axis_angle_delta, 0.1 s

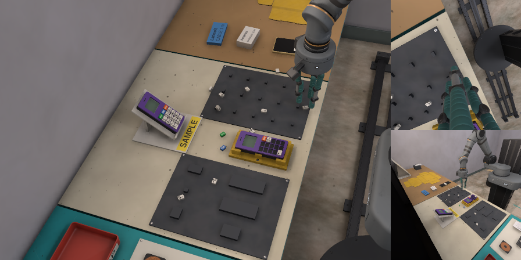R 351 -252 821, 1 0 -100, -96 -27 -1, 29. Camera 265 735 1830, 27 -59 -76, -94 -34 -7

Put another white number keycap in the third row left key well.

position: 0.2 0.0 -0.2; rotation: -0.01 0.01 1.00 24.0
